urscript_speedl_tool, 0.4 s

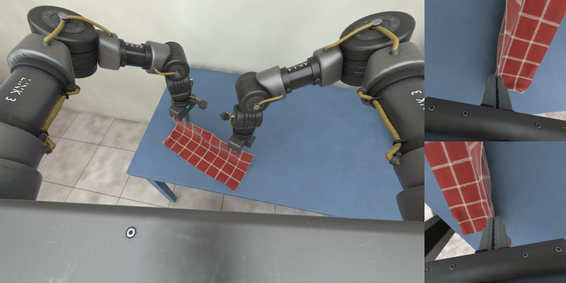R 100 598 309, 0 100 0, 55 0 84, 2. L -112 597 446, 0 100 0, -55 0 -84, 2. Base. Head 3 60. Camera 695, 0 87 50, 100 0 0

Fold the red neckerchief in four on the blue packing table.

speedl(in_tool([0.000, 0.047, 0.050, 0.00, 0.00, 0.00]), a=5) # right
rq_move(249) # right
speedl(in_tool([0.000, -0.048, 0.049, 0.00, 0.00, 0.00]), a=5) # left
rq_move(248) # left
set_base([0.000, 0.000, 0.000])
set_head([0.00, 0.00])
